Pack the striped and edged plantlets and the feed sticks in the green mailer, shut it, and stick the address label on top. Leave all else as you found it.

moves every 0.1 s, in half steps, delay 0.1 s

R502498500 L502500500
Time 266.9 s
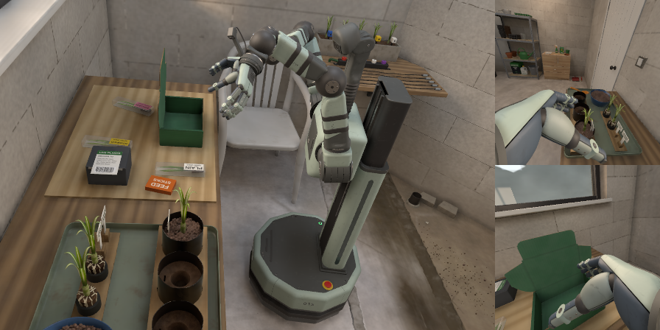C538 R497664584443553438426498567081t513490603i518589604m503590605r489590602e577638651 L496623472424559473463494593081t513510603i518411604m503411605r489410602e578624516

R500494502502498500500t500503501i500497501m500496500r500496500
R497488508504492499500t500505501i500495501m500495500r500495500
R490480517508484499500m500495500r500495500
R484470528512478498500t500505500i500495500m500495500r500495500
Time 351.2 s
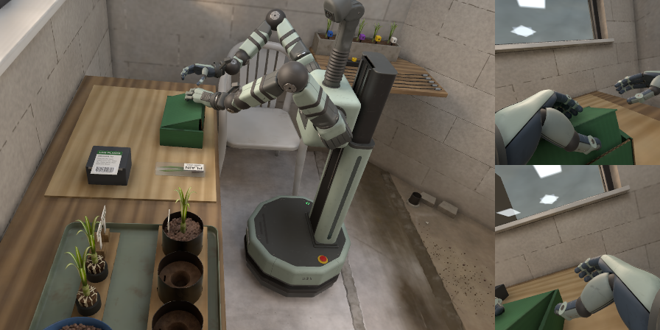C538 R467692626455530416411480541060t512503604i517576605m503576605r490576602e552642692 L476693593471566570593537503054t513498605i518433605m504429606r490427602e551626522

L508500499500500486500t499499500r500502500
L508504499500500488500t500497500r500504500
L508512499501500492500t500496500r500505500
L508522501
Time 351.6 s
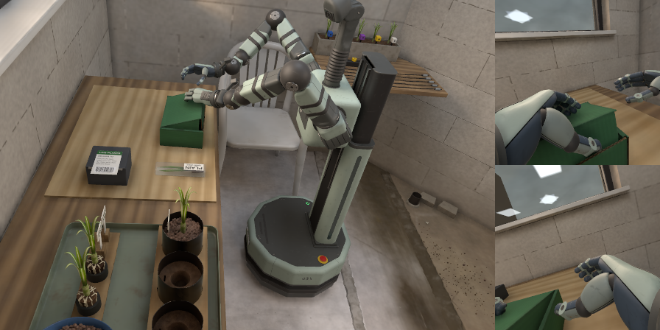C538 R467692626455530416411480541060t512503604i517576605m503576605r490576602e552642692 L477693593478568570596527503058t513498604i518427605m504426606r490421602e552625522

L510530501t500498500r499507500
L510532501500500500500r499507500
L508528499500502502500r499508500
L506522499r499508500
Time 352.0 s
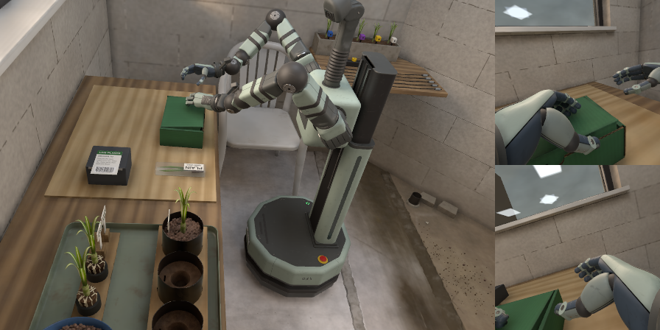C538 R467692626455530416411480541060t512503604i517576605m503576605r490576602e552642692 L478698593478568570596527504056t513496604i518427605m504426606r490423602e550627522

L506514499500500500500
hold
hold
Lr499507501
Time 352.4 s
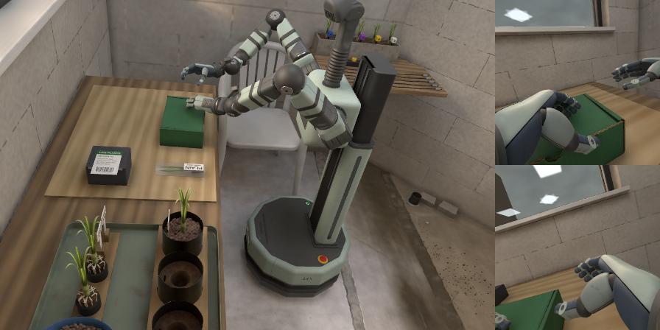C538 R467692626455530416411480541060t512503604i517576605m503576605r490576602e552642692 L479700593477568570596529503056t513495604i518427605m504426606r490425602e548629522

L504504499t500501500i500498500m500499500r498506501
L504496499t500504500i500495500m500495500r498502501
L506482499r498501501
L510458499
L514434500r500496500
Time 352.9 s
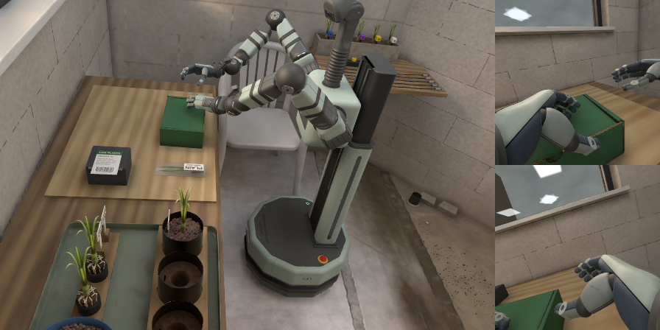C538 R467692626455530416411480541060t512503604i517576605m503576605r490576602e552642692 L479699593478568570596528503062t513498604i518423605m504423606r488426603e550627522

L518430500t500501500r501496499
L518440498r501496499
L512466498
hold
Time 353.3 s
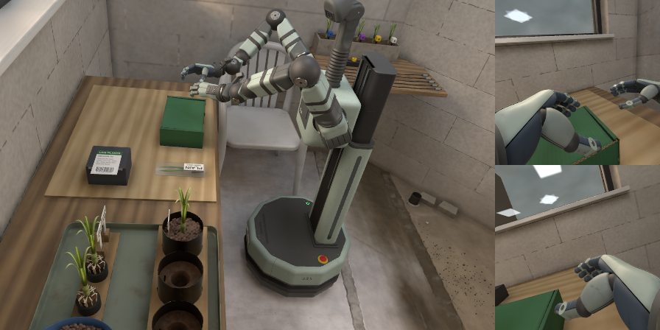C538 R467692626455530416411480541060t512503604i517576605m503576605r490576602e552642692 L482685593478568570596528503065t513499604i518422605m504422606r489422602e559620521

L502498500
hold
hold
Lt500501500i500498500r500501500
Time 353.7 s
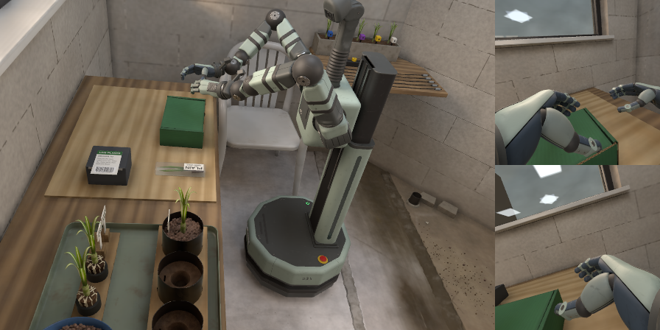C538 R467692626455530416411480541060t512503604i517576605m503576605r490576602e552642692 L483684594478568570596527503065t513500604i518422605m504422606r489422602e560619521

Lt500504500i501494500m500497500r500514498
Lt500508500i502494500m501493500r501537483
Lt500509499i502494500m502490500r502541466
Lt500507499i501495500m502492500r503528458
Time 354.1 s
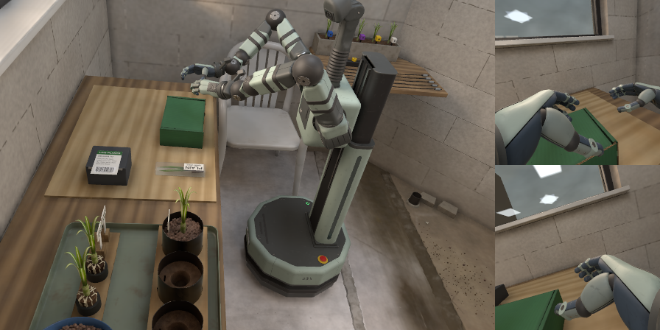C538 R467692626455530416411480541060t512503604i517576605m503576605r490576602e552642692 L483684594478568570596527503079t513507604i519415605m504415606r490456586e560619521

Li501496499r502511473
hold
Lr500500495
L501498496t500499500i500501500m500501499
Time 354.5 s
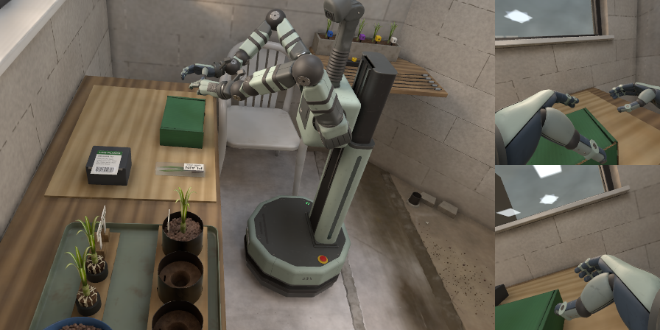C538 R467692626455530416411480541060t512503604i517576605m503576605r490576602e552642692 L483684593478568570596527503081t513510603i520413605m506411606r492467560e560619521

L502496482496500501500t500495501i500505500m500505499
L499494464492500503500t500492501i500508500m500508500
L498492440487500506500t500490501i500508499m500510500r500500499
L493490416483498506500t500489500m500511500
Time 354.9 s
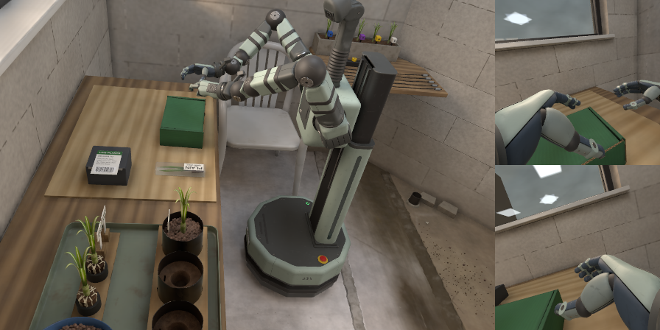C538 R467692626455530416411480541060t512503604i517576605m503576605r490576602e552642692 L482683586477572566595530502070t513503604i520423606m506419605r492466556e563619517

L490492405481500507500t500489500i500505499m500511500
L485494399479502509500t500489500i500507500m500511500
L481496398481502511500t500489500i500510500m500511500
L477500400483502510500t500488500i500511500m500511500
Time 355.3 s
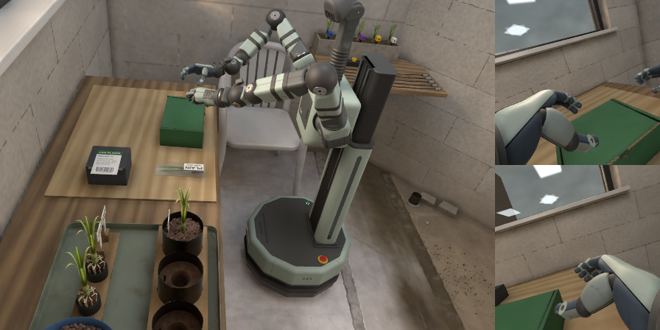C538 R467692626455530416411480541060t512503604i517576605m503576605r490576602e552642692 L478682563472579555593536496046t513490605i520431605m506432605r492466555e569620506

L471502401483502512500t500490500i500511500m500505500
L469504403486502514500t500497500i500505500m500505500
L467508403486502514500t500497500i500504500m500504500
L463510406486502514500m500503500
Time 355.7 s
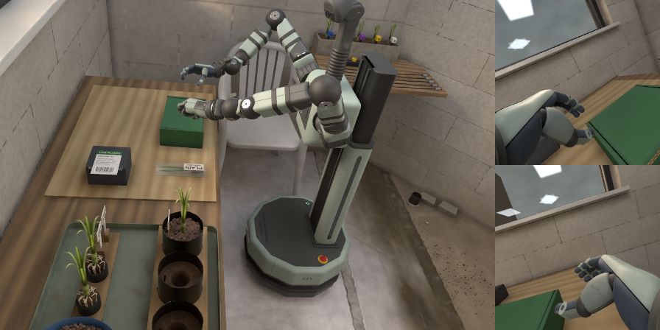C538 R467692626455531416411480541060t512503604i517576605m503576605r490576602e552642692 L472683544466582547590543491030t513482605i520440605m506439605r492466555e570624499

L460510408488500514500t501489498i500506499m500505499r500500498
R502498500 L458510409488500516500t500499500i500501500m500501500r500500501
L456512409488498516500r500500501
L454514409490494515500m500498501r500500501
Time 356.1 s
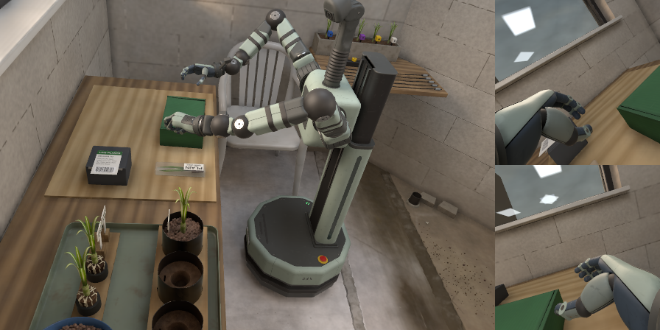C538 R467692626455531416411480541060t512503604i517576605m503576605r490576602e552642692 L462685523457582539585551485021t513477604i520443605m506443605r492466555e567631492

L452514411488492518500m500499500
L448514414488492520500
L447514416488490520500
L447514418488486518500
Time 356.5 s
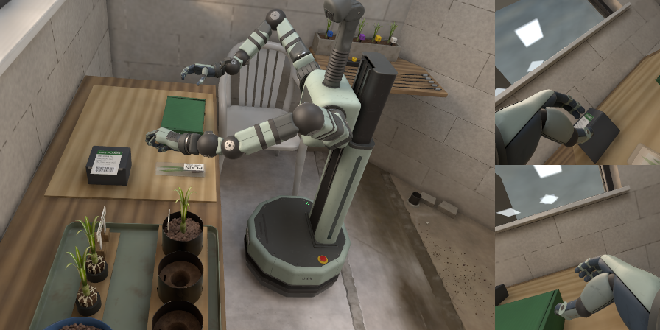C538 R467692626455531416411480541060t512503604i517576605m503576605r490576602e552642692 L448689500443577527577562485025t513480605i520442605m506442605r492466556e558643488

L450512424488484518500
L453510432488484518500
L463508446490486513500
L476504467493490509500
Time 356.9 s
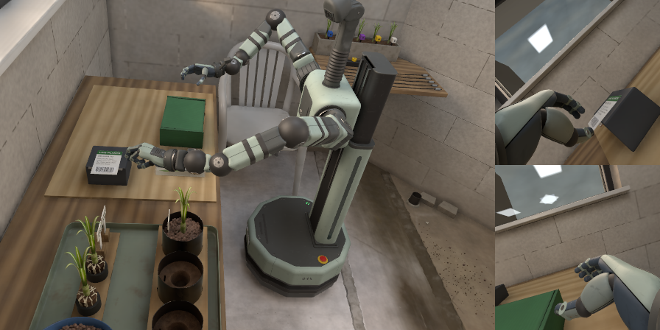C538 R467692626455531416411480541060t512503604i517576605m503576605r490576602e552642692 L438692486433572515571569488025t513480605i520442605m506442605r492466556e552652487

L490500485497494504500
hold
hold
hold
hold
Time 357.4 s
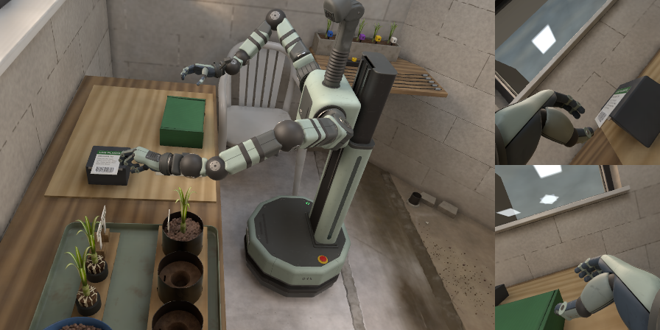C538 R467692626455531416411480541060t512503604i517576605m503576605r490576602e552642692 L435692482430571511570571489025t513480605i520442605m506442605r492466556e550656488

hold
hold
L503496504
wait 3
L498508502
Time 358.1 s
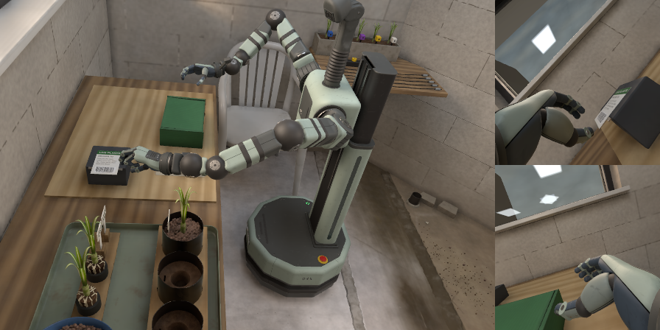C538 R467692626455531416411480541060t512503604i517576605m503576605r490576602e552642692 L435692483430571511570571489025t513480605i520442605m506442605r492466556e550656488

L490518503
L480530505500502500500
L472538506
L467534508500502500500
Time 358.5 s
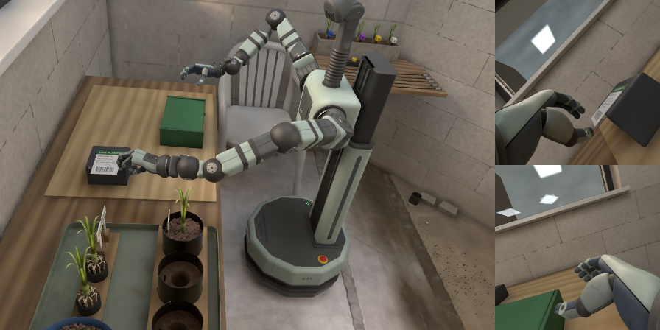C538 R467692626455531416411480541060t512503604i517576605m503576605r490576602e552642692 L433696483430571511570571488025t513480605i520442605m506442605r492466556e547660489

L465522509
L465510511
L469504508
L484500504
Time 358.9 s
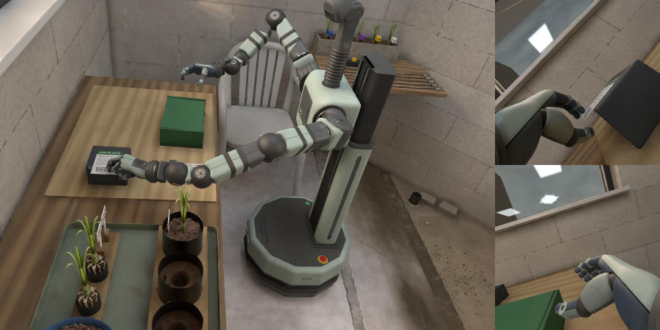C538 R467692626455531416411480541060t512503604i517576605m503576605r490576602e552642692 L423702485431571513570570488025t513480605i520442605m506442605r492466556e537679497

hold
hold
L506496501
hold
